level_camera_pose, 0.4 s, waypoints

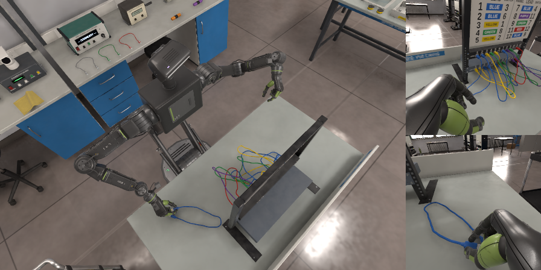R -228 1276 267, 62 77 15, 24 -1 -97, 2, tips 16 35 124, 16 59 125, 7 45 63, -10 43 55, -22 42 50. L 304 1036 825, -54 77 -34, -54 0 84, 15, tips 15 -26 124, 15 -67 125, 6 -44 74, -10 -40 66, -21 -39 59. Base. Camera 1322, -5 87 49, 100 6 0
R443819317562577515524499403002t500500500i500500500m500500500r500500500l500500500 L576759456446577466446500584015t500500500i500500500m500500500r500500500l500500500 B500500500

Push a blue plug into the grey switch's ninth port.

R435819317554578532552499414000t502517494i502484494 L576759456446577466446500584014l499500500
